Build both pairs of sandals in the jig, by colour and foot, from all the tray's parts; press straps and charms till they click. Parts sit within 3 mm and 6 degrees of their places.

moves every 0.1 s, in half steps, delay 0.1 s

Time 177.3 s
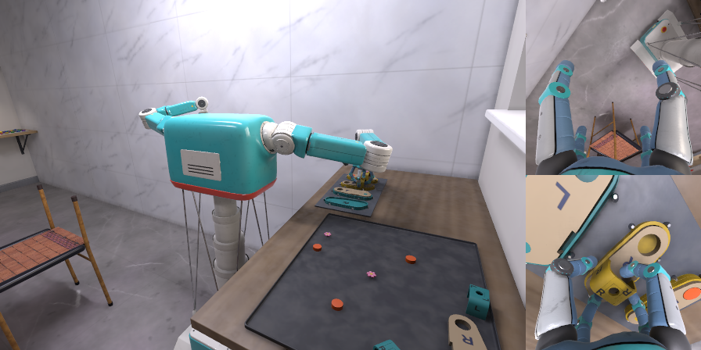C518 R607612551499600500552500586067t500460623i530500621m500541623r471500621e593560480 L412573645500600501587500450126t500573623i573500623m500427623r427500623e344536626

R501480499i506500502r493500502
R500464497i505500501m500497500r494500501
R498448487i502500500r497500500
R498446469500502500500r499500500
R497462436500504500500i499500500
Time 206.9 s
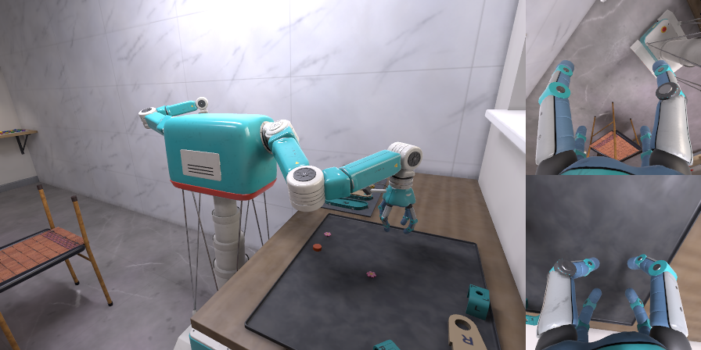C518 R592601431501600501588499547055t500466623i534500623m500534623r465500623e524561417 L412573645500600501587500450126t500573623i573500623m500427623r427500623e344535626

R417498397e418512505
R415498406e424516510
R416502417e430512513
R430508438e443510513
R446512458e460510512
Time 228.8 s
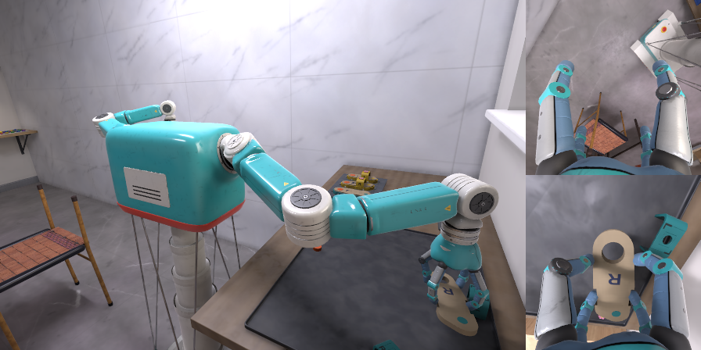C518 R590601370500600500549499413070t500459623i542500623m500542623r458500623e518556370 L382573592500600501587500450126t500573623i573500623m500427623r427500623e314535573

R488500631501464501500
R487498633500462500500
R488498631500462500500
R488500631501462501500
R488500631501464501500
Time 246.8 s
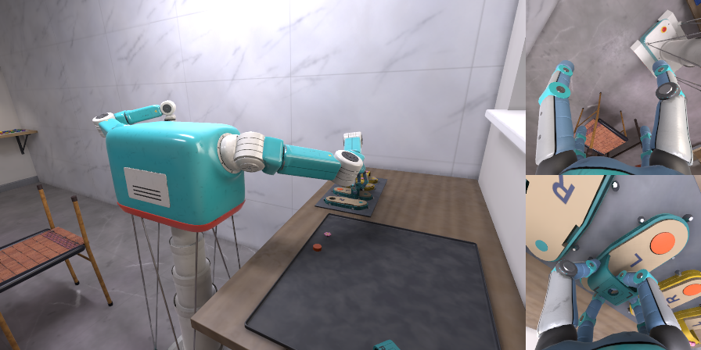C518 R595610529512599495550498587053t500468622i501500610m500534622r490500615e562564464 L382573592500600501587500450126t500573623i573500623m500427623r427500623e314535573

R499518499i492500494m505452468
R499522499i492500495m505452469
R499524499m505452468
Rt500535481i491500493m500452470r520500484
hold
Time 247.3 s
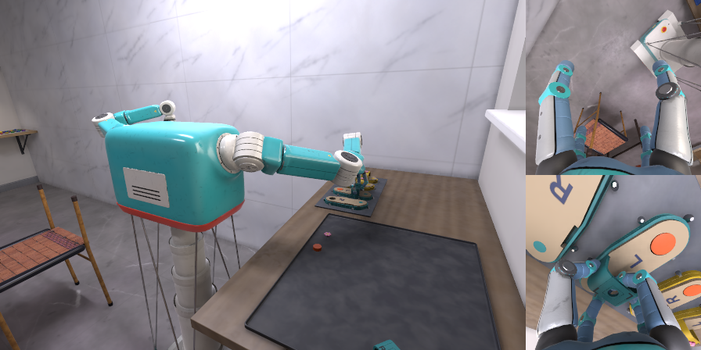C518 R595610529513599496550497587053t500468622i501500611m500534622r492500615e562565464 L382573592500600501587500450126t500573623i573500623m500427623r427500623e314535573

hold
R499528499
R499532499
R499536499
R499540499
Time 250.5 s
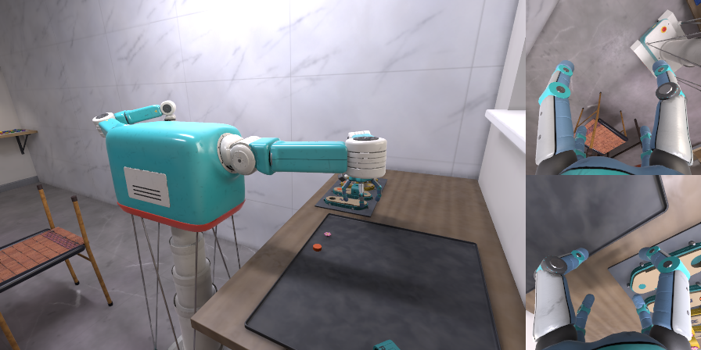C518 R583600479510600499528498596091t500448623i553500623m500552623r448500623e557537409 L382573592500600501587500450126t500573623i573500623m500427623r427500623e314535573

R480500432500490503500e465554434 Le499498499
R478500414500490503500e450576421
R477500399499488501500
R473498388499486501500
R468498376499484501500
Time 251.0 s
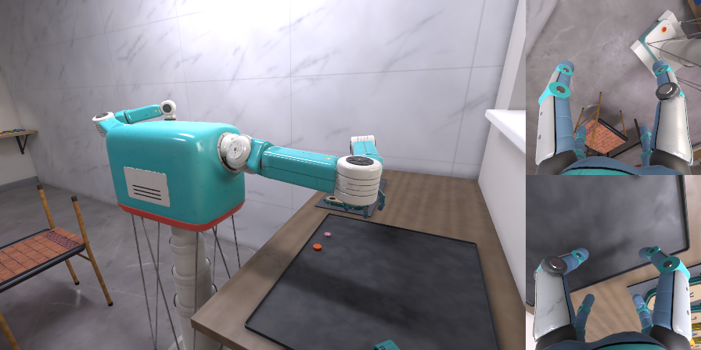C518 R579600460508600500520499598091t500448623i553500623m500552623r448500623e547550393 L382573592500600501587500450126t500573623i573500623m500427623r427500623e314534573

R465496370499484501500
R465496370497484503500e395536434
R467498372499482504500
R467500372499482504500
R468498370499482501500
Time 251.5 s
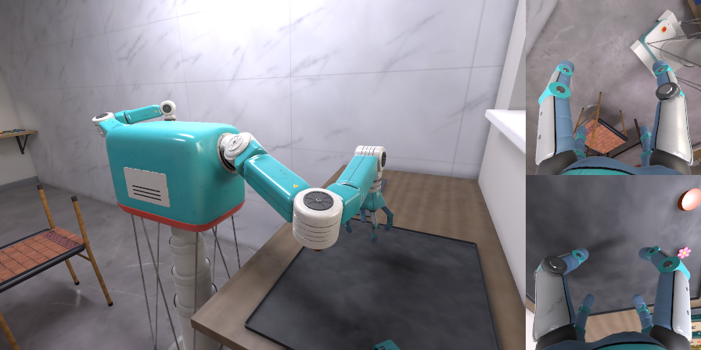C518 R571600425506600501504499600091t500448623i553500623m500552623r448500623e520560372 L382573592500600501587500450126t500573623i573500623m500427623r427500623e314535573

R467498372499482501500e400502471
R467498372497482503500e414518485
R467498372497482503500e423512491
R467500372499482504500e430498492
R465498370497482503500e443506498
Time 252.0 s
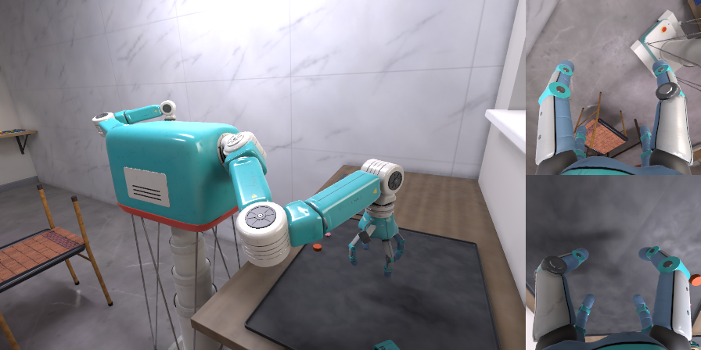C518 R562600387503600501487500599091t500448623i553500623m500552623r448500623e491561364 L382573592500600501587500450126t500573623i573500623m500427623r427500623e314535573

R467498372497482503500e455506500
R467500375499482501500e464492498
R467498375499484501500e479498500
R469500382497484503500e492500501
R476510407497486503500e499496499
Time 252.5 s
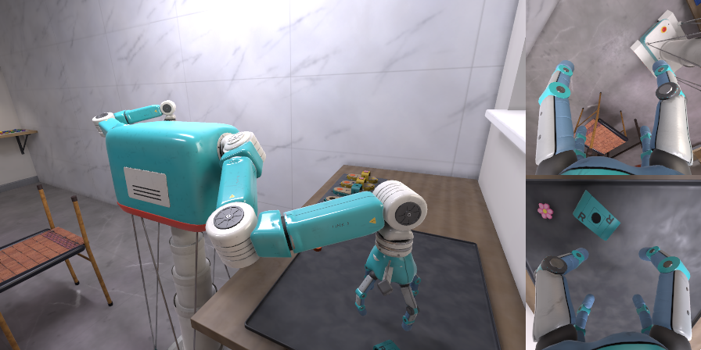C518 R554600352501600501472499596091t500448623i553500623m500552623r448500623e484562364 L382573592500600501587500450126t500573623i573500623m500427623r427500623e314534573

R482514433499490501500
R491514462499494501500
R496510483
hold
hold
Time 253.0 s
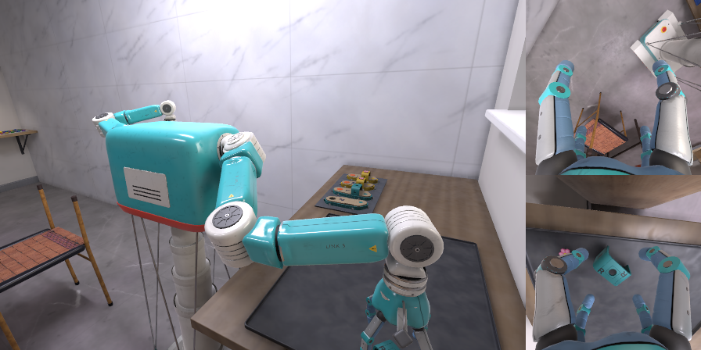C518 R551604339500600500465500594091t500448623i553500623m500552623r448500623e484561363 L382573592500600501587500450126t500573623i573500623m500427623r427500623e314535573

hold
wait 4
R501498501
hold
hold
R500502500i499500500m500499500r501500500
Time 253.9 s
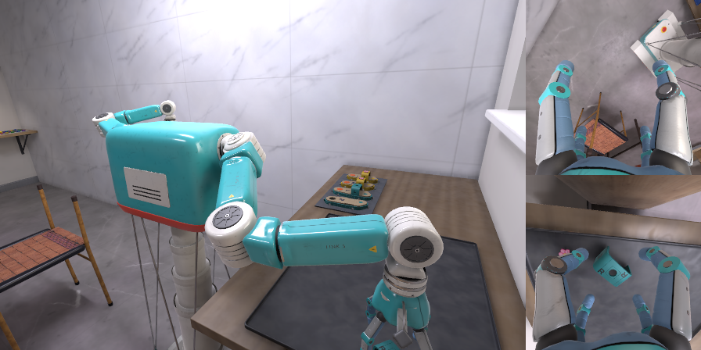C518 R551604339500600500465500594091t500448623i553500623m500552623r448500623e484561363 L382573592500600501587500450126t500573623i573500623m500427623r427500623e314535573

R501514501t500508500i490500500m500491500r509500500
R501526501500502500500t500511500i488500500m500488500r512500500
R503534500t500510500i488500500m500488500r512500500
R503534500t500507500i488500500m500488500r512500500
R500524500t500510500i488500500m500488500r512500500
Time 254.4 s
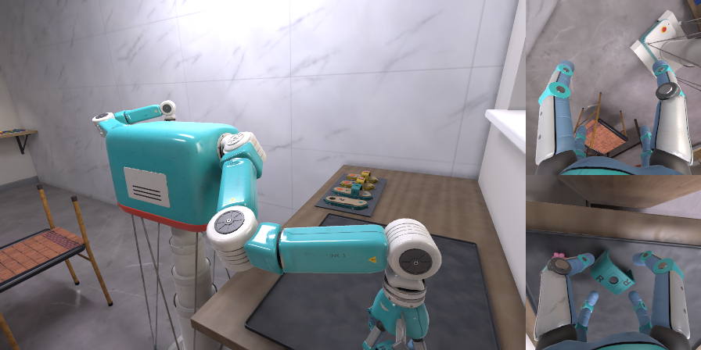C518 R551611340500600500466500594067t500459623i540500623m500540623r461500623e484564364 L382573592500600501587500450126t500573623i573500623m500427623r427500623e314535573

R500514500t500511500i488500500m500488500r512500500
Rt500512500i488500500m500488500r511500500
Rt500502499i497500499m500495499r504500499
Rt500509497i490500496m500485495r510500496
Rt500516494i483500492m500476490r517500492
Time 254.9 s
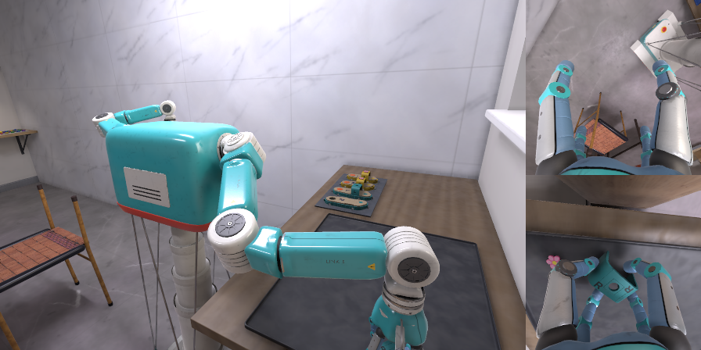C518 R551612340500600500466500594056t500464624i528500623m500534624r473500623e484565365 L382573592500600501587500450126t500573623i573500623m500427623r427500623e314535573

Rt500518494i482500492m500474490r518500492
Rt500521493i485500493m500472489r515500493
Ri493500497r507500497
Ri496500500r503500500
Rt500520494i497500500
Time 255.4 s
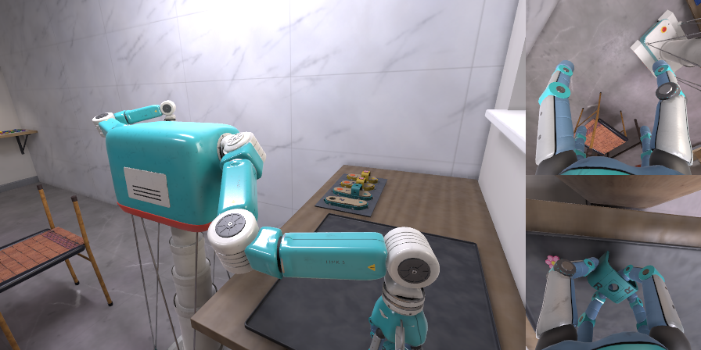C518 R551613340500600500466500594054t500465623i513500616m500533623r489500616e484565365 L382573592500600501587500450126t500573623i573500623m500427623r427500623e314535573

hold
hold
R500476503
R502452510500502500500
R506430532500504500500
R513424557500508500500i496500498r503500498
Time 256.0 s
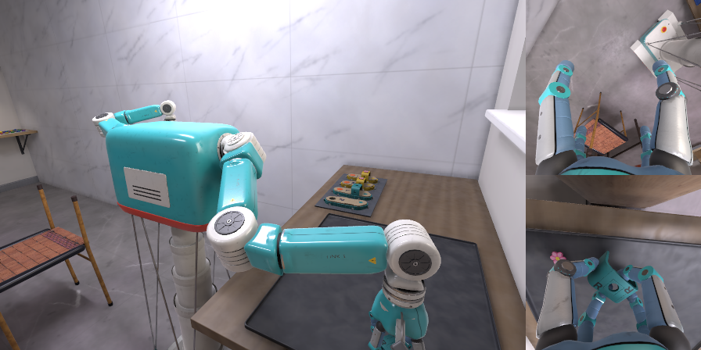C518 R551608341500600500467500594054t500465623i513500618m500533623r489500617e484563364 L382573592500600501587500450126t500573623i573500623m500427623r427500623e314535573

R520444587500514500500
R525472610501516499500e514518505
R527490620501518499500e525532508
R528496626501520501500e537530509
R526498627501520501500e547528510
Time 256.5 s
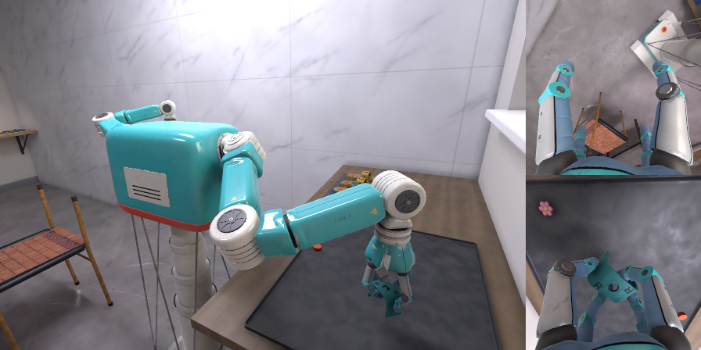C518 R556596365501600499478501598054t500465623i512500617m500533623r489500617e487563364 L382573592500600501587500450126t500573623i573500623m500427623r427500623e314534573

R529498627500520500500e553520509
R529498627501520499500e561496506
R528498626503520500500e571488510
R526498627501520501500e579480511
R529500627501520501500e589474517
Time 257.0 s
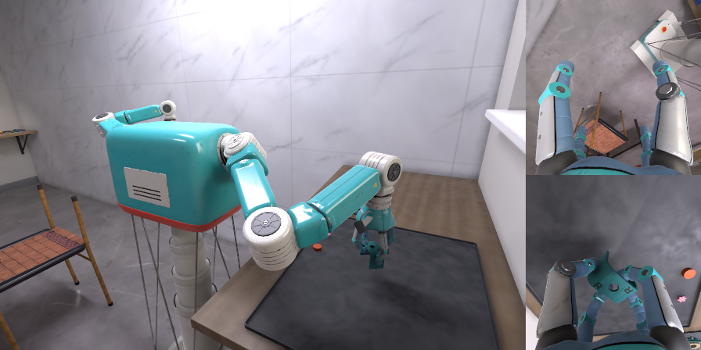C518 R562596399500600499496501600054t500465623i512500617m500533623r489500617e502566367 L382573592500600501587500450126t500573623i573500623m500427623r427500623e314535573

R528500629503520500500
R526498627501520499500e599468536
R528496626501522499500e602454545
R526498624501522501500e601462558
R526498622501520501500
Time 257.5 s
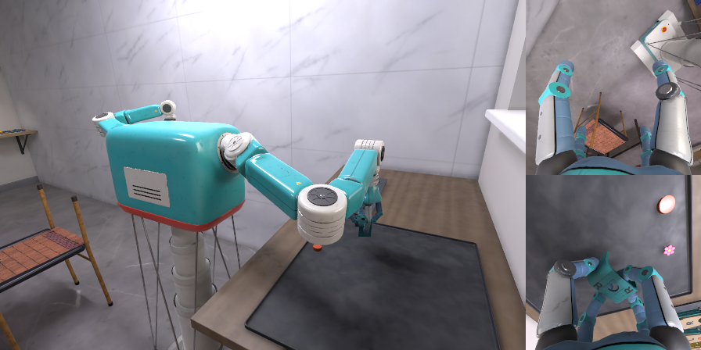C518 R569597438500600499517501599054t500465623i512500617m500533623r489500617e534555380 L382573592500600501587500450126t500573623i573500623m500427623r427500623e314535573

R527498617501518499500e588472575
R526498616501518499500e582468583
R526496619503518500500e578444590
R523496601501516499500e560436583
R517498574501512499500e539450564
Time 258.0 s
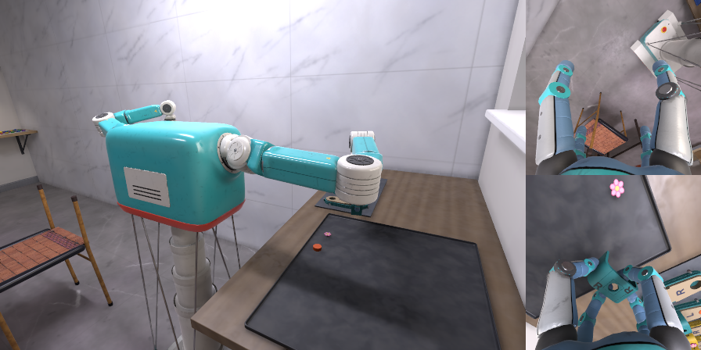C518 R575597470500600499533501594054t500465623i512500617m500533623r489500617e555542403 L382573592500600501587500450126t500573623i573500623m500427623r427500623e314534573

R512498559503510500500e529470555
R512500553501510501500e526494549
R515500561503510500500e527530551
R516510576503510500500
R518518585500512500500
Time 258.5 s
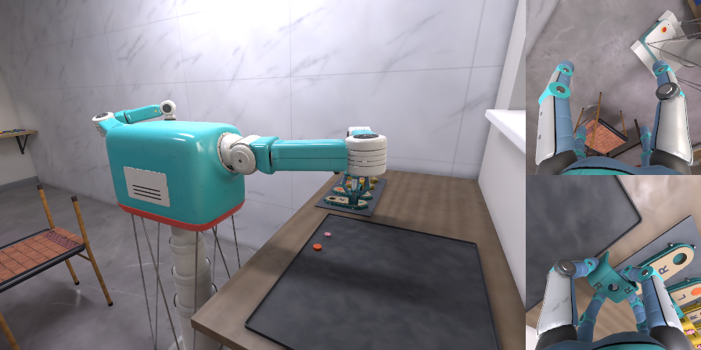C518 R579597487500600500542500591054t500465623i512500617m500533623r489500617e562545419 L382573592500600501587500450126t500573623i573500623m500427623r427500623e314534573

R517526584500512500500
R513534573500510500500
R509530548501508499500
R504518522
R500506506
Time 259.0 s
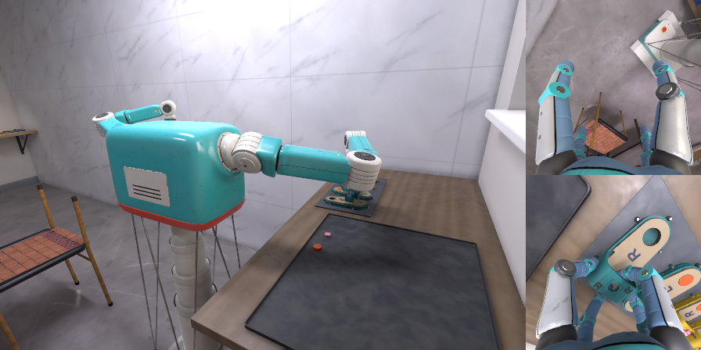C518 R582604505499600499550501587054t500465623i512500617m500533623r489500617e565557435 L382573592500600501587500450126t500573623i573500623m500427623r427500623e314534573

R500500500i497500498m499473489r504500497
hold
Rm499473489
Rm499473489r503500498
Rm499473489
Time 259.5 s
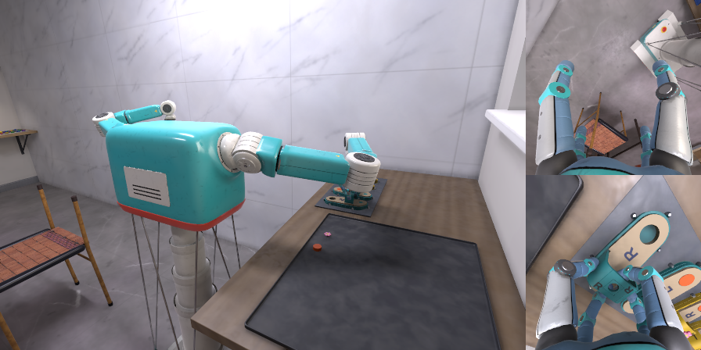C518 R582606506500600500550500586054t500465623i512500617m500533623r490500616e565558436 L382573592500600501587500450126t500573623i573500623m500427623r427500623e314534573

Rm499473489
Rm499473489
Rm499473489
Rm499473489
Rm499473489
Rm499473489
Rm499473489
Rm499473489
Rm499473489
Rm499473489
R499496499497500497500m499473489
R497496500492500491500m499473489
R495498503489500485500m499473489
R495500503488502484500m499473489
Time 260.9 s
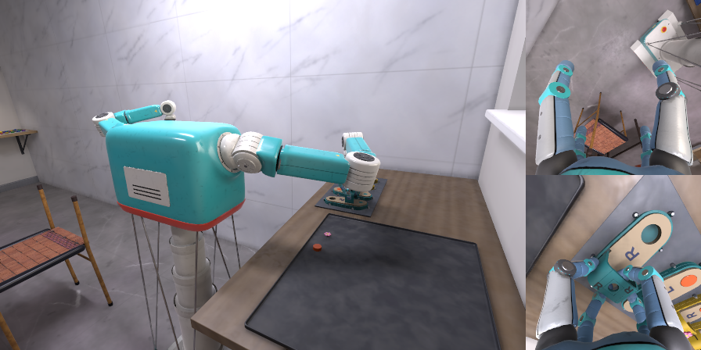C518 R582606506506600495550501586054t500465623i512500617m500533623r490500616e565558437 L382573592500600501587500450126t500573623i573500623m500427623r427500623e314534573

R496502502491502486500m499473489
R496504502495500493500m499473489
R497504500m499473489
R497502500501500501500m499473489r502500498
R497502500505500507500m499473489
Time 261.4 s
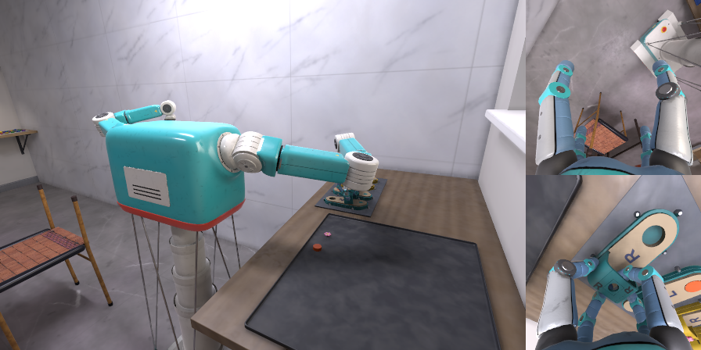C518 R581607506512599491551501586054t500465623i512500617m500533623r490500616e565559439 L382573592500600501587500450126t500573623i573500623m500427623r427500623e314534573

R499500499508500512500m499473489
R504500496510500516500m499473490r503500499
R508504494511500515500
R507508495509500511500
R503506497
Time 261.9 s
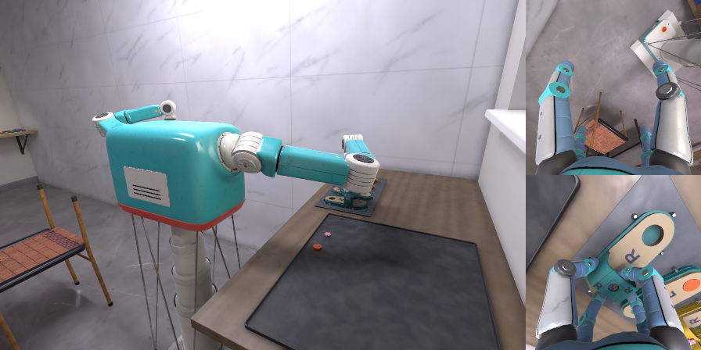C518 R582608506501600498551501586054t500465623i512500617m500533623r489500617e564559437 L382573592500600501587500450126t500573623i573500623m500427623r427500623e314534573

R500504497
hold
Rt500520493m499473490r503500498
Rm499473490
Rm499473490
Rm499473490
Rm499473489
Rm499473489
Rm499473489
Rt500526489i490500494m499464483r510500493
R499498501t500536481i478500483m499453469r521500482
R499500501500498500500t500537480i478500483m499452467r522500482
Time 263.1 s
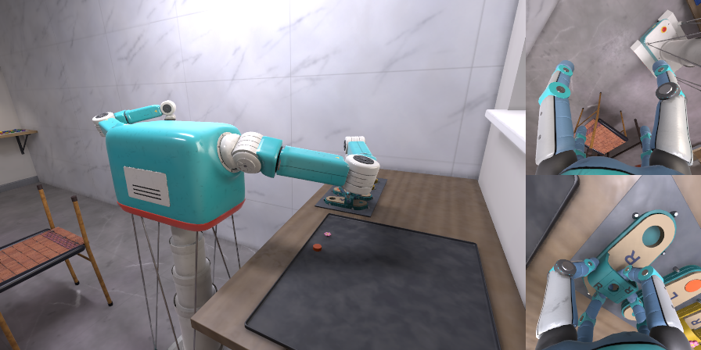C518 R582609506499600499551501586053t500466623i511500616m500533623r491500615e564560436 L382573592500600501587500450126t500573623i573500623m500427623r427500623e314534573

R499506501i481500486m499452467r519500485
R500512500t500536481i486500491m499453469r516500488
R499520499m499453469r514500489
R499528499
R499532499i483500486r516500487
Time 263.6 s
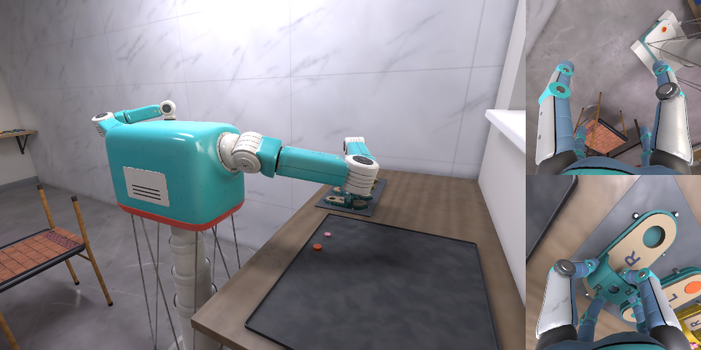C518 R582610506500600500550500587053t500467622i506500614m500533622r495500613e564560436 L382573592500600501587500450126t500573623i573500623m500427623r427500623e314534573

R499534499
R500534497
Rt500535482i485500488r515500488
hold
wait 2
Re496524502
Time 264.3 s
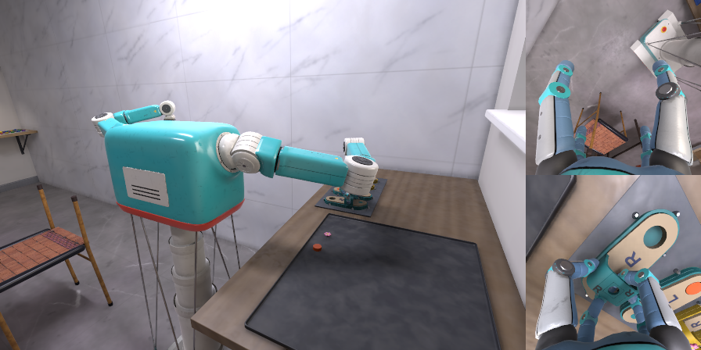C518 R582611506500600500550500587053t500466621i505500613m500532621r496500612e564561436 L381573592500600501587500450126t500573623i573500623m500427623r427500623e314534573

R499532499e492538503
R499530499t500530487i488500491m500460479r512500491e489542504
R500522497t500512497i495500497m500482495r505500497e492530503
R499512499t500499500i501500500m500500501r499500500
R499504499t500498500i501500500m500501500r498500500
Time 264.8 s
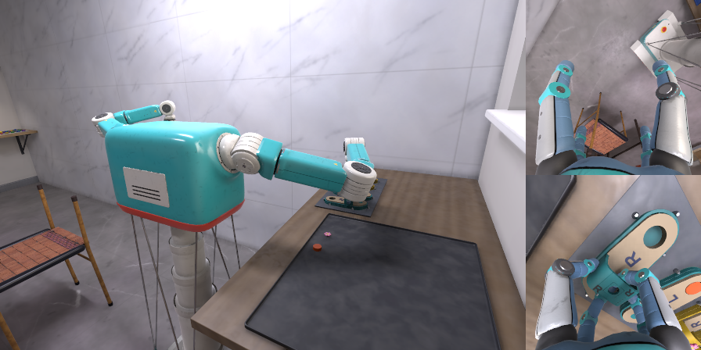C518 R582611506500600500550500587055t500465621i506500614m500533622r495500613e563566437 L382573592500600501587500450126t500573623i573500623m500427623r427500623e314535573

R499498499499500501500t500497500i502500500m500502501r498500500
R500492497t500497500i503500500m500503500r497500500
Rt500490501i522500507m500509501r478500507
R499496499i534500508r471500508
Rt500495501i538500507m500505501r472500508
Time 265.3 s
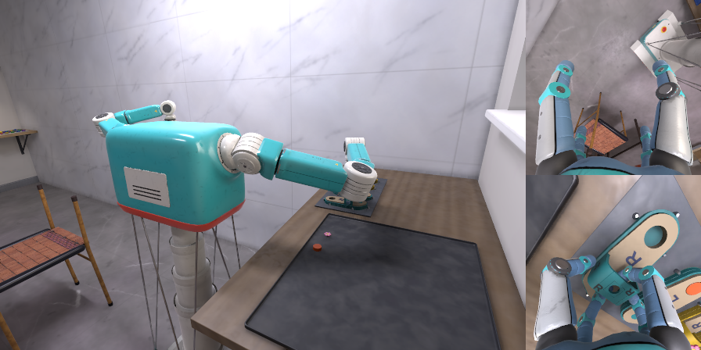C518 R582610506499600499550501587068t500458622i516500617m500539623r485500617e563566437 L382573592500600501587500450126t500573623i573500623m500427623r427500623e314534573

Rt500501500i520500503m500501500r481500504
R500496500t500504500i507500501m500499500r489500502
R500482500r494500501
R500466497
R499452486r498500500
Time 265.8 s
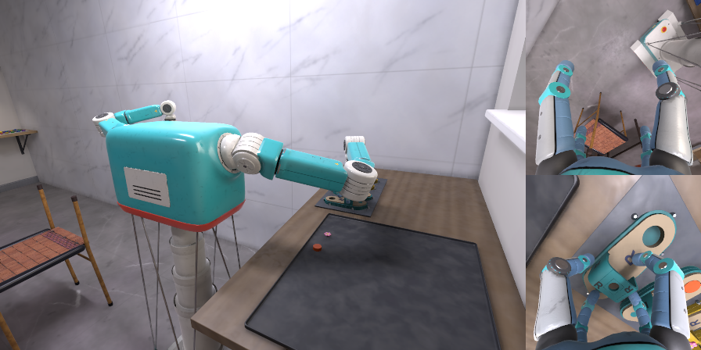C518 R582607506499600499550501587071t500458623i542500623m500542623r460500623e563564437 L382573592500600501587500450126t500573623i573500623m500427623r427500623e314534573

R497448470500502500500e507450468
R494464441500504500500r499500500e499444438
R490484414500504500500e486456416
R488496404500504500500e476462407
R490498409500504500500e472454414
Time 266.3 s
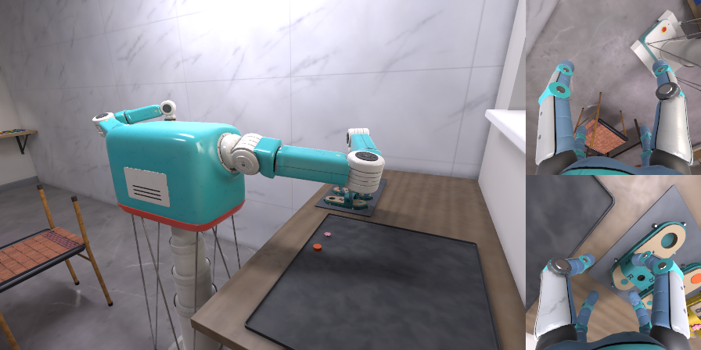C518 R581600492499600499552501585070t500458623i542500623m500542623r459500623e563554425 L382573592500600501587500450126t500573623i573500623m500427623r427500623e314534573

R489498413500504500500e467466420
R489498413500504500500e463480424
R490500411499504501500e459498426
R490500409499504501500
R489498392500506500500
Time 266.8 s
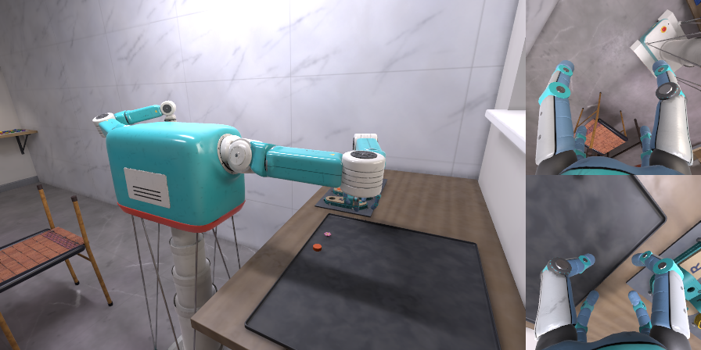C518 R579600468499600499555501583070t500458623i542500623m500542623r459500623e554547403 L382573592500600501587500450126t500573623i573500623m500427623r427500623e314535573

R488498375500508500500
R487498366500508500500
R487498366497506500500
R487498366497506500500
R486498368499506499500
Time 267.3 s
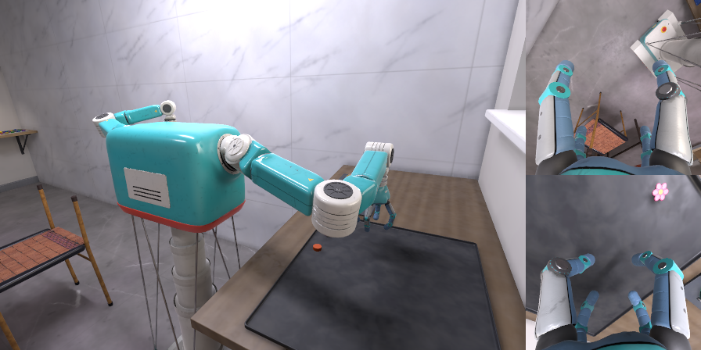C518 R577600431499600500561501579070t500458623i542500623m500542623r459500623e530559378 L382573592500600501587500450126t500573623i573500623m500427623r427500623e314535573

R485498366500508500500e413500453
R486498368499508501500e418504463
R487498366497506500500e426508472
R486500368499506499500
R486498368500506500500
